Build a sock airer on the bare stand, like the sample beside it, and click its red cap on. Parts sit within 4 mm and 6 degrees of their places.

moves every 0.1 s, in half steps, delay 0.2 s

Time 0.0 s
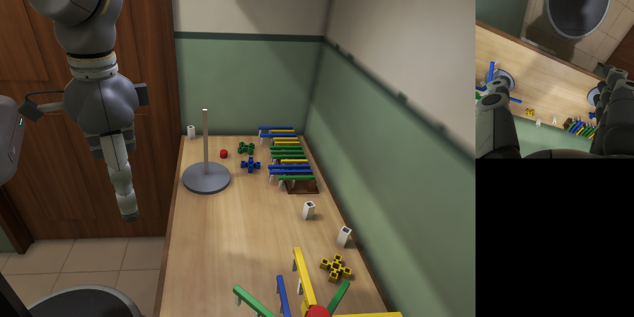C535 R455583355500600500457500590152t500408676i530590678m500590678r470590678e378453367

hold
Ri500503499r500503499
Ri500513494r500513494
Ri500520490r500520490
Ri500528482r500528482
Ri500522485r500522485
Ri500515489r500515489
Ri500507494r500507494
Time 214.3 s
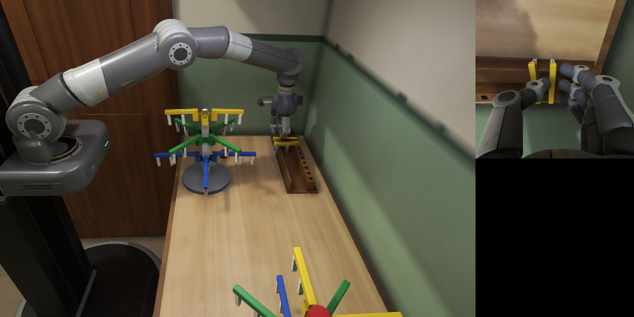C535 R552647505506600507493493600013t500481676i530517678m500517678r470517678e463555454

hold
R501502502501506504500
R500506506501510508500
R500510506500508506500
R499512504499504503500
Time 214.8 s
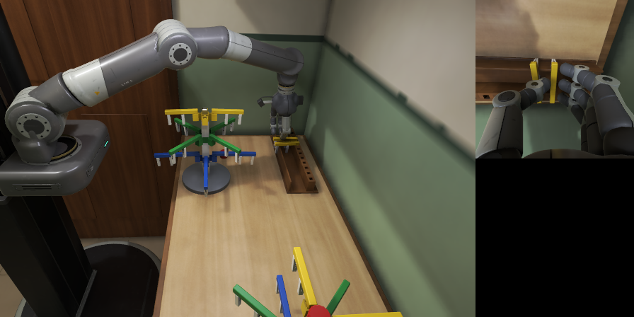C535 R552646504506600507494494600013t500481676i530517678m500517678r470517678e463556454

R499510503500504500500
R499512503500504500500
R501510502500504500500
R501510502
R500510500
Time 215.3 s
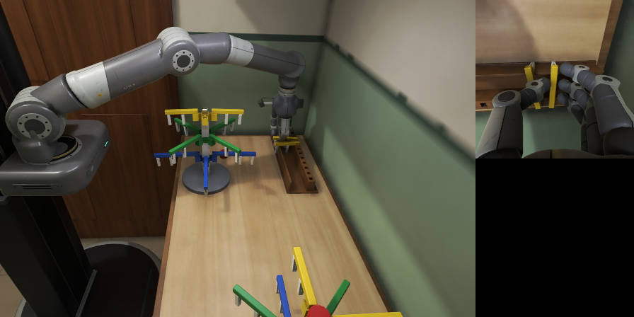C535 R552650505503600506500494600013t500481676i530517678m500517678r470517678e464560456

hold
hold
hold
Ri500495500m500495500r500495500
hold
Ri500495500m500494500r500495500
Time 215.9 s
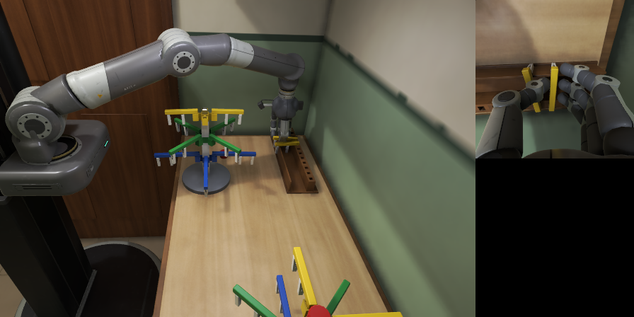C535 R552651506503600506501494600013t500480676i530517678m500517678r470517678e465561456

Ri500495500m500494500r500495500
Ri500500499m500499500r500494500
Rt500505499i500498499m500498499r500498499
Rt500510497i500496498m500496498r500497498
Rt500514494i500493497m500493496r500494496
R499496498501498502500
R501484497501494502500t500513495i500492498m500492497r500492497
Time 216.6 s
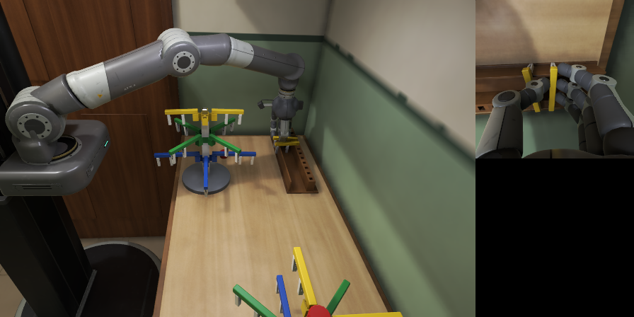C535 R552651506503600506501494600008t500481676i530513678m500512679r470512679e465561456

R501466496500492500500i500493498
R499452498
R500446500
R500450500
R500462500
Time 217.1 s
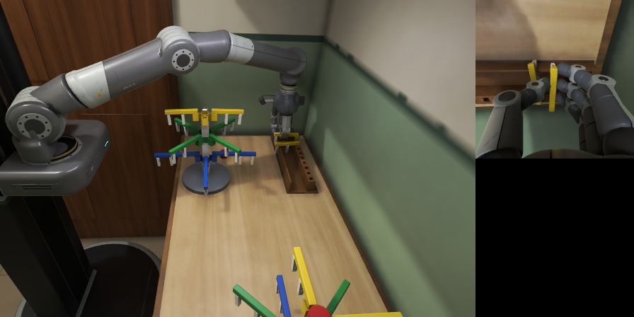C535 R552645505502600506497494600007t500482675i530512678m500512678r470511678e464559455

R498482501
hold
hold
hold
R498480486500512500500t500516494i500492497m500491497r500492497
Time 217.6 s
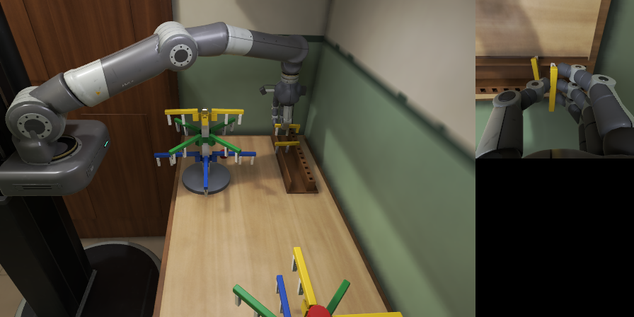C535 R552637505502600506497494600007t500482675i530512678m500512678r470511678e463557456

R493460471500528500500t500521490i500489495m500488495r500489495
R487446452500556500500t500522490i500488495m500487495r500488495
R480444444500580500500
R476446440500592500500
R474450439500596500500
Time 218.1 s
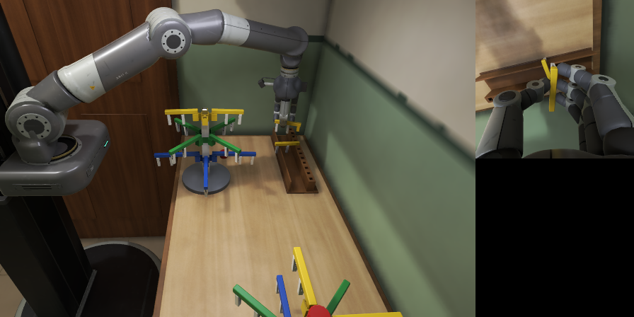C535 R550628498504600505528494596006t500482675i530512678m500512678r470511678e460548452

R474452439501596502500
R470454438501596502500
R466456440500596500500
R463456438500596500500
R463456436500596500500
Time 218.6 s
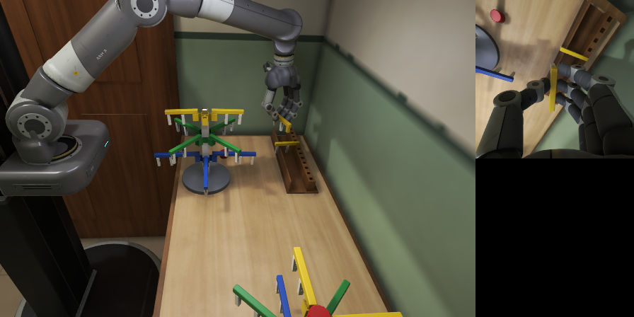C535 R542615481507600500593493536006t500482675i530512678m500511678r470511678e447529448

R459460438499596503500
R455462439499598503500
R454464441500596500500
R451466440500596500500
R447468441499596503500
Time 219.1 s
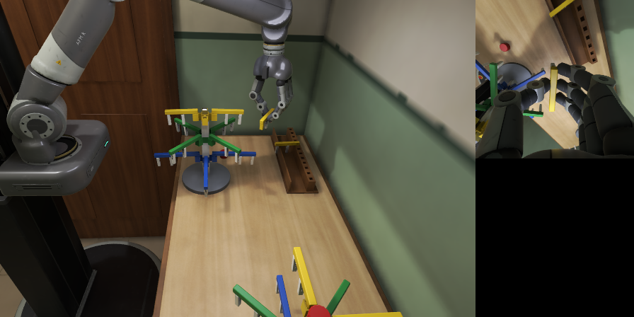C535 R531604463505600495585493447006t500482675i530512678m500511678r470511678e434517446

R446470444499596503500
R445472446499596503500
R442476450499596503500
R440480452499596503500
R439482455498596501500
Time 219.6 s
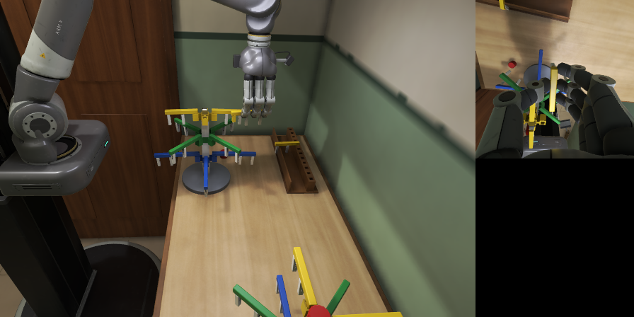C535 R516595448499600493510493401006t500482675i530512678m500511678r470511678e421508443

R436484458498596501500
R435488462499596503500
R437492468499594503500
R435496475499592503500
R434498479499588503500
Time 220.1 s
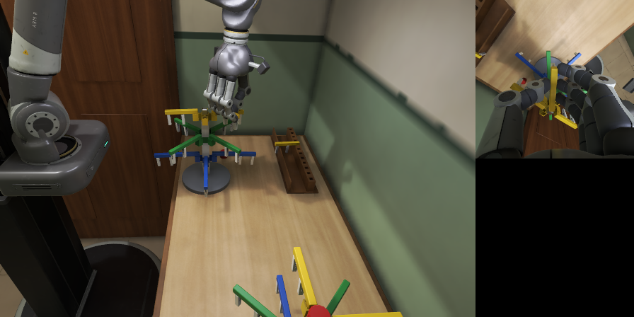C535 R499591436494600497427493432006t500482675i530512678m500511678r470511678e408502437

R443504491501566502500
R457508503501542502500
R477506507499520503500
R493502504498506501500
hold
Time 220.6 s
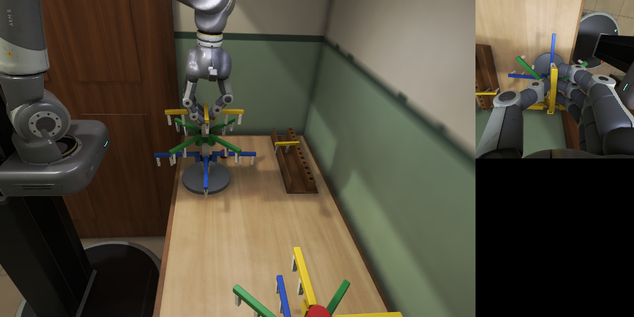C535 R484592433492600501401493488006t500482675i530512678m500511678r470511678e394498428

R499500498
hold
hold
R500506500501500502500
R498510501501502502500
R500512500
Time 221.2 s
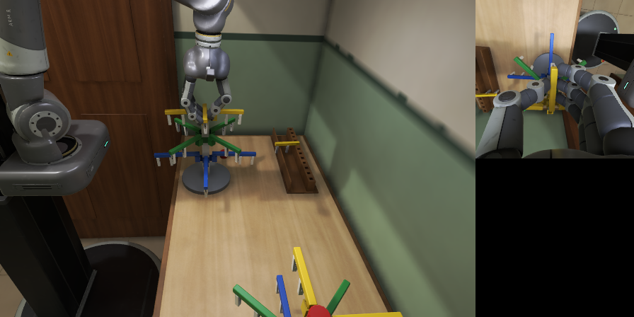C535 R483592434492600501401492488006t500482675i530512678m500511678r470511678e393498427

R500512500
R500516500
R500520500
R500520500
R499518498
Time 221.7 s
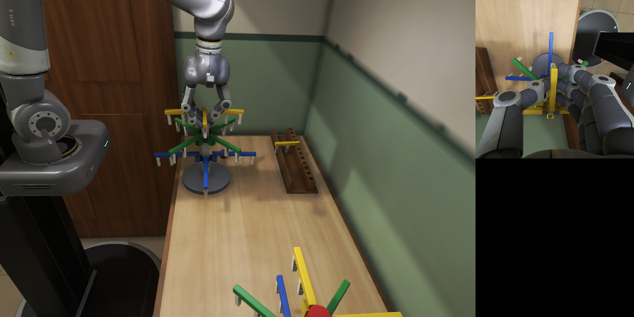C535 R483596434491600501401492489006t500482675i530512678m500511678r470511678e395498428

R499512498
hold
hold
hold
Rt500511496i500494498m500493497r500494498
Rt500501500i500499500m500499500r500499500
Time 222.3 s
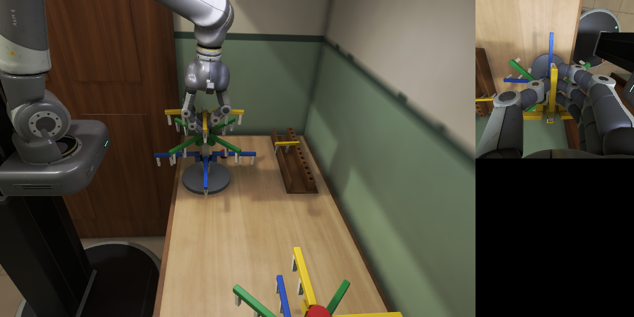C535 R483600434492600501401492489006t500482675i530512678m500511678r470511678e396498429

Rt500498500i500501500m500502500r500502500
Rt500497500i500503500m500503500r500503500
Rt500497499i500504499m500504499r500504499
Rt500497500i500504500m500504500r500504500
Rt500498500i500505500m500506500r500506500
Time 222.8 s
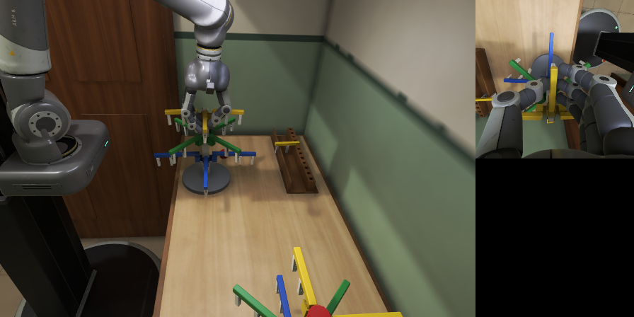C535 R483600434492600501401492489011t500479676i530514678m500514679r470514678e396498429

Rt500501500
R501488502t500501500
R500470500
R506462500500494500500
R515462501500480500500
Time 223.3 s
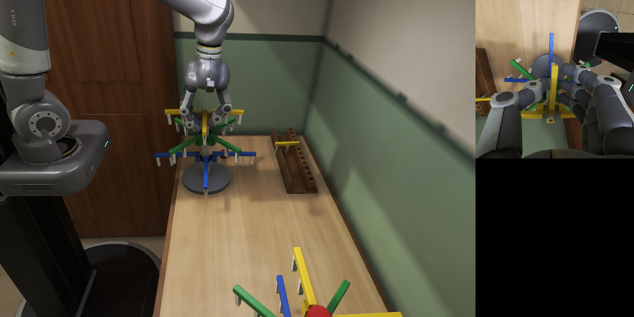C535 R483598434492600501401492489018t500478675i530519678m500520678r470520678e395498429

R531466511500458500500
R542470524500432500500
R547478535501416502500
R549486541503410501500
R550494543502406499500
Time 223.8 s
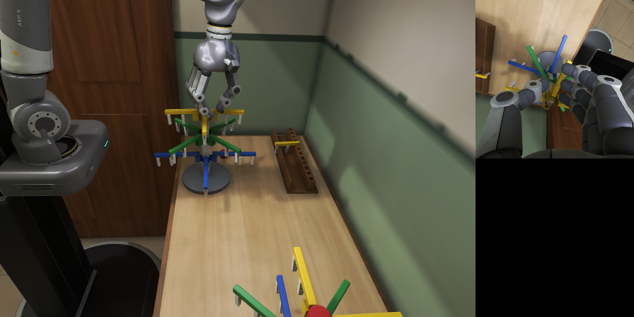C535 R491588437492600498413492451019t500478675i530520678m500520678r470520678e398499431

R550498545502406499500
R551504547502408499500
R551512549500408500500
R551516547500408500500
R551520549502408499500
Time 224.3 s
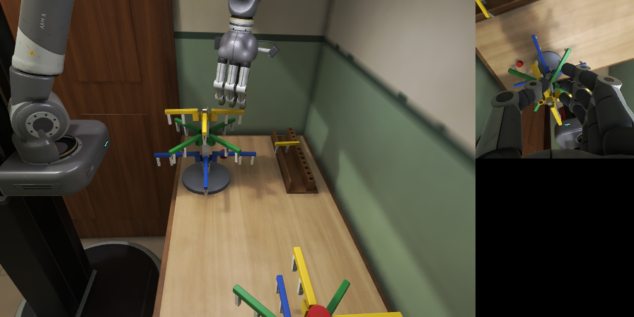C535 R505587449495600493483492402019t500478675i530520678m500520678r470520678e410503440

R551526549502408499500
R550532549502408499500e539524523
R549536547500406500500
R549538547500406500500
R549542547502408499500
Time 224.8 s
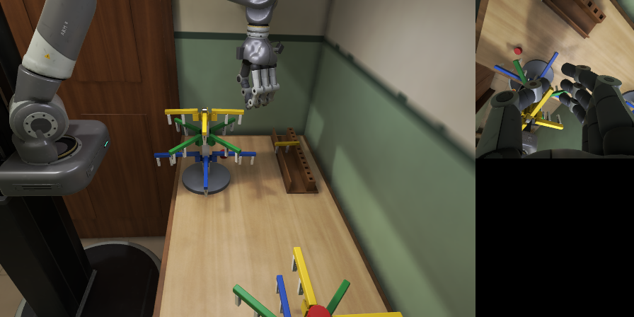C535 R519595463500600491565493424019t500478675i530520678m500520678r470520678e422510446

R548546545502408499500
R546550544499408498500
R543554543499408498500
R543556541502408499500
R542556539502406499500
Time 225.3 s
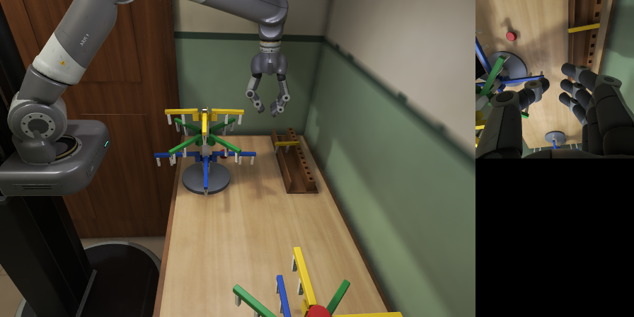C535 R532607476506600494600494503019t500478675i530520678m500520678r470520678e435518449

R541558537499406498500
R539560536499408498500
R536562534501408497500
R535562531501408497500
R533564531501410497500
